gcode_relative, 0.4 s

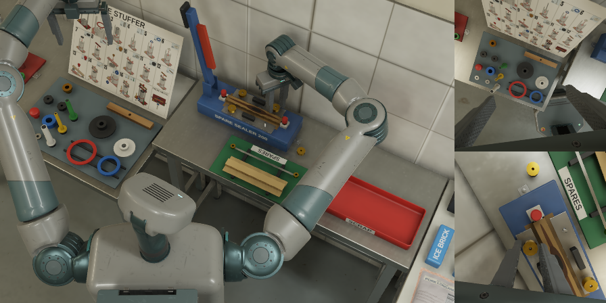R 657 -315 904, 0 0 -100, -43 91 0, 33. L 681 230 1192, 0 0 -100, 0 -100 0, 128. Base. Camera -488 -181 2447, 53 1 -85, 0 -100 -2

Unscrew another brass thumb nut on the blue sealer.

T1 G91 G1 X-0.1 Y0.0 Z0.0 A-0.2 B-0.4 C22.4 S15.6
